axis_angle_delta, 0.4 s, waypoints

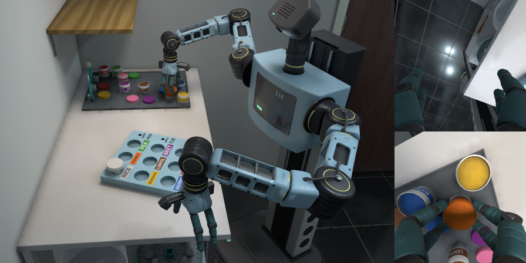R 228 -544 881, 0 0 -100, 71 70 0, 36, tips 19 -26 130, 19 26 131, -19 27 131, -19 -28 131. L 532 236 950, 0 0 -100, 0 -100 0, 112, tips 19 66 131, 19 -66 131, -19 -66 131, -19 66 131. Base. Camera 835 772 1676, -40 -71 -58, -88 48 2

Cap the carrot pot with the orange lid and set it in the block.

right position: 0.0 0.2 -1.8; rotation: -0.76 -0.58 0.29 0.1; gripper: 2.1; thumb: -0.1 1.9 -0.6; index: 0.0 -2.9 -1.1; middle: 0.0 -3.0 -1.1; ring: 0.0 3.0 -1.1
left position: 0.0 0.2 0.0; rotation: -0.82 0.57 -0.01 0.1
base: 0.0 0.0 0.0
